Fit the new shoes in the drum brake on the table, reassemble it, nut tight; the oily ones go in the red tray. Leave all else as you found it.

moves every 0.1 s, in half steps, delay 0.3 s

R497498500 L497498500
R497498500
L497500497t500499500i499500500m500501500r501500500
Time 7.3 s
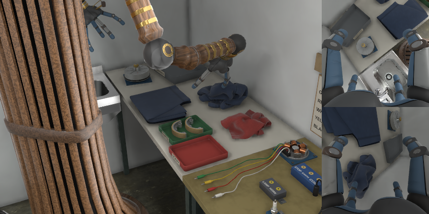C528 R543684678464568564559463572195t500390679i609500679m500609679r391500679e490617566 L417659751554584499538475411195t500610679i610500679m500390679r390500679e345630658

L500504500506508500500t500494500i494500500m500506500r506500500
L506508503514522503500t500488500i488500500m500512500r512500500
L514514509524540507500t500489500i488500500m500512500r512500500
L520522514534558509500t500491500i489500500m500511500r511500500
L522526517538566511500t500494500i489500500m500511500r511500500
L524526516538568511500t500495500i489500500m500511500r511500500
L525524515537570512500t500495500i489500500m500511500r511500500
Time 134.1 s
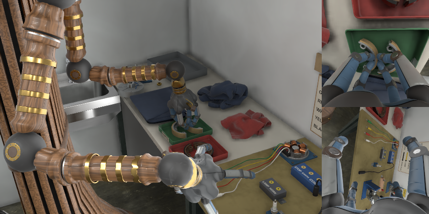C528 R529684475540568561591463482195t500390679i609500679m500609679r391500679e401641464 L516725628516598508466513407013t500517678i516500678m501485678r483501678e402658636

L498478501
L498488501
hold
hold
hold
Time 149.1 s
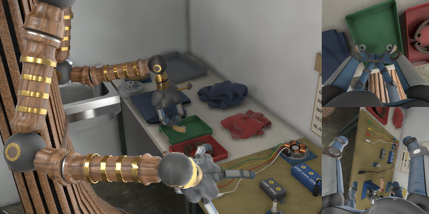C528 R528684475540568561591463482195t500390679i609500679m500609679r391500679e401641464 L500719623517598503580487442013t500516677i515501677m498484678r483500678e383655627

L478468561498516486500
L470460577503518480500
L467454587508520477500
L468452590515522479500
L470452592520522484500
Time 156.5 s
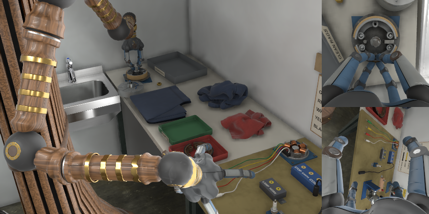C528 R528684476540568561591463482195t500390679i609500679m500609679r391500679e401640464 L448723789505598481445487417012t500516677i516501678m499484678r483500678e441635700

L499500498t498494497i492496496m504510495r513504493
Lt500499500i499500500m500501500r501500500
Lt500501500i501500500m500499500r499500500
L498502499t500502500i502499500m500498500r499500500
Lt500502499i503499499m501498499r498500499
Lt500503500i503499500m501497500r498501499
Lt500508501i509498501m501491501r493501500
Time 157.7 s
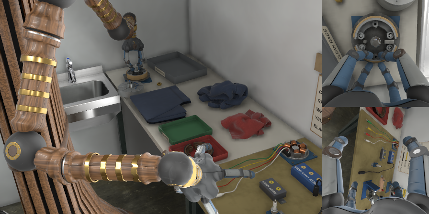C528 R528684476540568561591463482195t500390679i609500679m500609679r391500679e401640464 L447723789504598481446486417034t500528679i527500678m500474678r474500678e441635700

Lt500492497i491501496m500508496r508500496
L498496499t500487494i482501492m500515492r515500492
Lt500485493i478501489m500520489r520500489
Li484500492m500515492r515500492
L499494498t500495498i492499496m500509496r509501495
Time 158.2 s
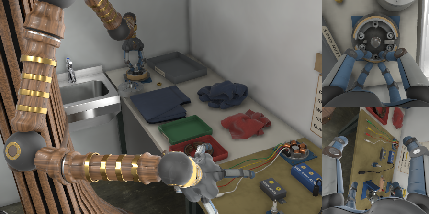C528 R528684476540568561591463482195t500390679i609500679m500609679r391500679e401640464 L447723789504598481446486417017t500520675i519500674m500483674r483500674e441635700

L499486498t500499500i497497499m501504498r505501498
L499470496t500502502i501497501m501501500r501502500
L498452492t500504502i504497502m501497501r498501501
L496438478502502501500t500506503i506497503m501495503r495501503
L494432458507504502500t500508504i512499506m500487506r488500506
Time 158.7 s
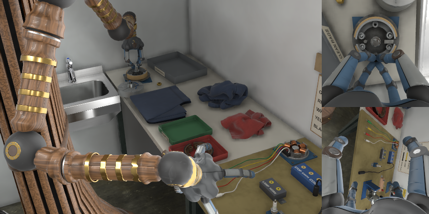C528 R528684476540568561591463482195t500390679i609500679m500609679r391500679e401640464 L447718788504598481446487417011t500517674i514501673m499486673r486499673e441636699

L495436447507504504500r489500505
L496448449507506504500
L497464459505504503500i502500501
L496478472502502501500
L496488487500502500500
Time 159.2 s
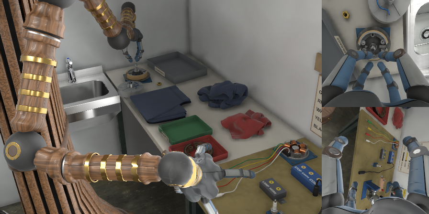C528 R528684476540568561591463482195t500390679i609500679m500609679r391500679e401640464 L447702778501599489443491419032t500526678i526500679m500474678r474500679e441644684

hold
L498500499
hold
hold
hold
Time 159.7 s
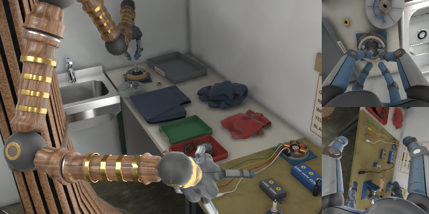C528 R528684476540568561591463482195t500390679i609500679m500609679r391500679e401640464 L446700775501599489442492419032t500526679i526500679m500474679r474500679e439646680

Lt500501501i501500501r499500501
Lt500513504i517500506m500488504r483500506
Lt500536508i556500508m500461508r444500508
Lt500560506i597500492m500439505r403500492
Lt500560499i596500478m500432497r404500478
Lt500542495i563500475m500449493r437500475
Lt500525493m500472493
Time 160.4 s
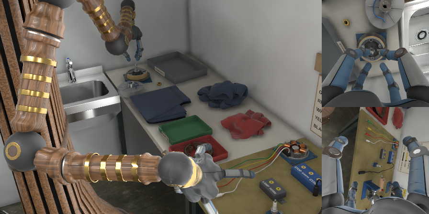C528 R528684476540568561591463482195t500390679i609500679m500609679r391500679e401640464 L446700775501599489442491419100t500560687i576500688m500441686r424500688e439646680

Lt500514495i511500492r489500492
Lt500509497i510500492r490500492
hold
Lt500501500
Lt500493500m500502500
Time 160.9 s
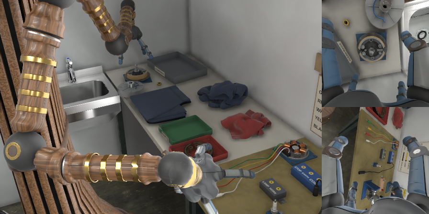C528 R528684476540568561591463482195t500390679i609500679m500609679r391500679e401640464 L446700775501599489442491419195t500608680i640500662m500391679r360500662e439646680

L498494501t500487500m500508500
L498492501t500488500m500512500
L498494499t500491500m500511500
Lt500494500m500511500
Lt500495500m500511500
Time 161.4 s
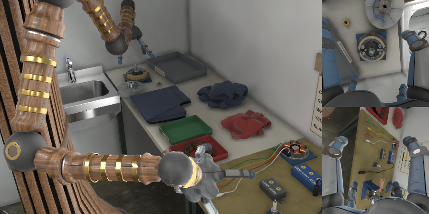C528 R528684476540568561591463482195t500390679i609500679m500609679r391500679e401640464 L446699775501599489442491419181t500599679i646500658m500399679r354500658e439646680

Lt500495499m500511499
Lt500494499m500511499
Lt500493500m500511500
Lt500492500m500513500
Lt500492500m500513500
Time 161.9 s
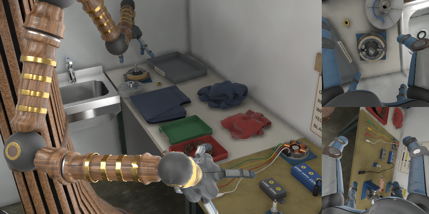C528 R528684476540568561591463482195t500390679i609500679m500609679r391500679e401640464 L446699775501599489442491419157t500590679i646500658m500414679r354500658e439646680

Lt500492500m500512500
L496498499501500502500t500492500m500512500
L489496497503502503500t500492500m500512500
L481496493505504503500t500492500m500512500e479512485
L478494488507506504500t500490500m500512500e467518478
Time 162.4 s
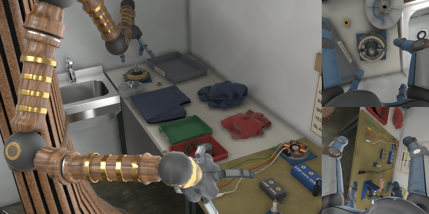C528 R528684476540568561591463482195t500390679i609500679m500609679r391500679e401640464 L446699775500599489442491419127t500578679i646500658m500432679r354500658e439646680

L474494481508506506500t500488500m500512500e461520474
L476494476508508506500t500488500m500512498e458522469
L480496468507512504500t500488500m500512494e454522463
L488500458506512505500t500488500m500511490e452522456
L494502450505512503500t500488500m500511486e453520451
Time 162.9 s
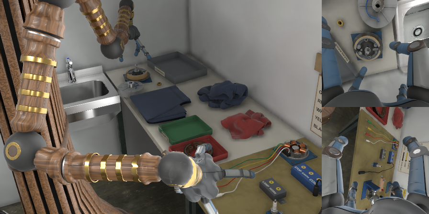C528 R528684476540568561591463482195t500390679i609500679m500609679r391500679e401641464 L440698771495600496438493422090t500561679i646500658m500451678r354500658e430651674

L500504444504514501500t500488495m500511490e456518448
L505504438502516499500t500488489m500511494e460516447
L511504437500514500500t500489487m500511498e465512450
L514504440499512498500t500489489m500512499
L514504448499512496500t500490494m500512500
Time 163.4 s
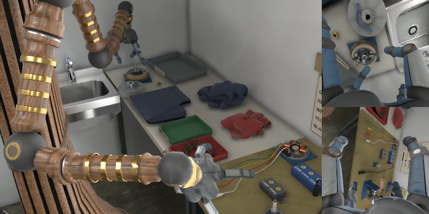C528 R528684476540568561591463482195t500390679i609500679m500609679r391500679e401641464 L440698759492600502429496430057t500544676i646500658m500467664r354500658e418656659

L512504457497510497500t500492497m500507500
L510502468t500495499m500505500
L504502484498502499500t500496500m500504500
Lt500496500
L498500501t500494500
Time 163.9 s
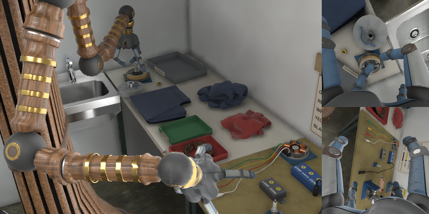C528 R528684475540568561591463482195t500390679i609500679m500609679r391500679e401640464 L444699744494600503422497438025t500527663i646500658m500482663r354500658e412658649

Lt500493500
hold
Lt500495500
Lt500499499m500501498
Lt500497497i498500502m500505496r502500502
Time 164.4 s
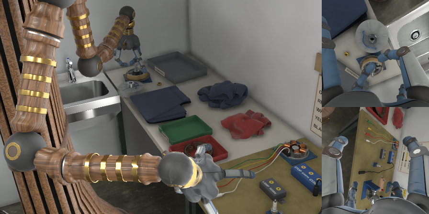C528 R528684476540568561591463482195t500390679i609500679m500609679r391500679e401640464 L444699743494600502421496438015t500520663i646500658m500486663r354500658e411658649

L497502503t500499499i499500500m500501499r500501500
Lt500498501i500500499m500498501r500500499
L498500501r499500499
Li505500496
Li505500496r496500496
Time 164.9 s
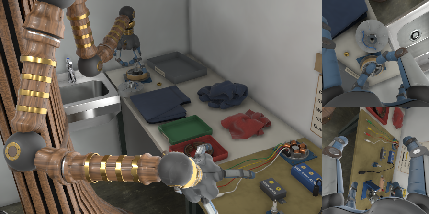C528 R528684476540568561591463482195t500390679i609500679m500609679r391500679e401640464 L444700743494600502422496438008t500516661i644500660m500488661r355500658e412658649

L498504501r497500497
L498510501
L498524501498500501500r497500497
L498536501496500501500
L499544502494500502500
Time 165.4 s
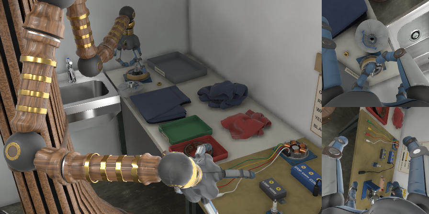C528 R528684476540568561591463482195t500390679i609500679m500609679r391500679e401640464 L444701743494600502422496438010t500515663i646500658m500485662r357500660e411658649

L499546502494500502500
L498536501496500501500
L498524501498500501500
L498512501
hold
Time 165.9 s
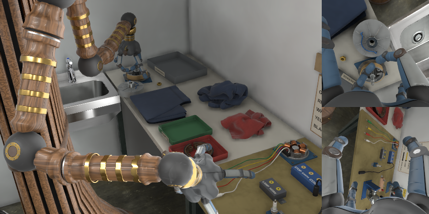C528 R528684476540568561591463482195t500390679i609500679m500609679r391500679e401640464 L444711743492600497422492438010t500515663i646500658m500485662r357500660e412658650

hold
hold
hold
L498510501498500501500
L498520499
L497530497499498502500
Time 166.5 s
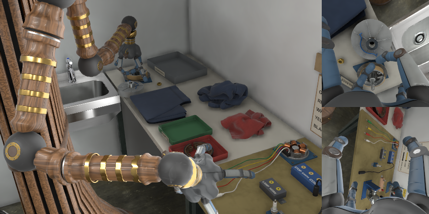C528 R528684476540568561591463482195t500390679i609500679m500609679r391500679e401640464 L444713743492600497422492438010t500515663i646500658m500485662r357500660e412658650

L499536496499496504500
L497532497
L498524499
L496518499
L496514499
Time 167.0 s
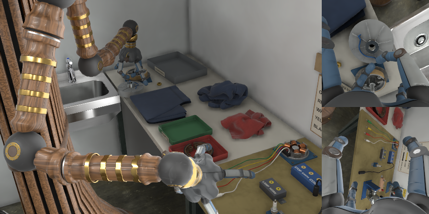C528 R528684476540568561591463482195t500390679i609500679m500609679r391500679e401640464 L444721742490599495423489437010t500515663i646500658m500485662r357500660e412658650

hold
L498502501
Lt500497500m500502500r497500497
Lt500495500m500504500
Lt500495500
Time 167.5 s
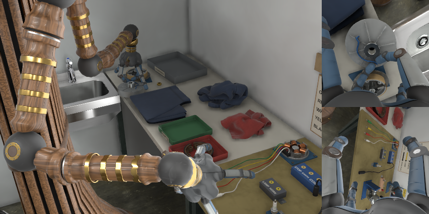C528 R528684476540568561591463482195t500390679i609500679m500609679r391500679e401640464 L443724742490599495423489437010t500515663i646500658m500485662r357500660e412658649

Lt500495500m500505500r497500497
Lt500495500m500505500
Lm500505500
Lt500499498m500503497
Lt500498497i498500502m500505495r498500499
